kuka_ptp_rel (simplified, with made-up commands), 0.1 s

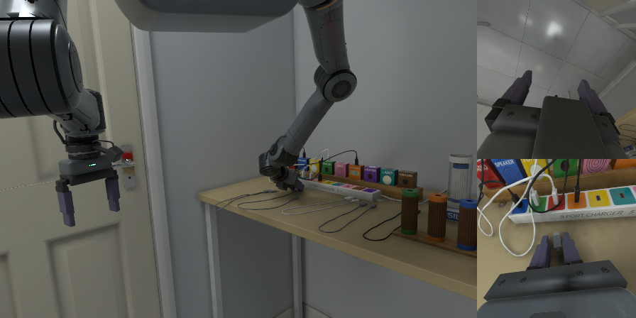R joints 26 36 -77 58 17 -69 -63, 474 -472 19, 35 -74 -58, -91 -42 -1, 27. L joints -48 5 -6 134 15 -85 23, 160 241 143, 0 0 -100, 50 -87 0, 94. Torso joints 670. Base. Camera -629 213 375, 91 -37 -18, -39 -92 -6

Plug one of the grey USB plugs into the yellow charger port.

R: GRIP(0.0)
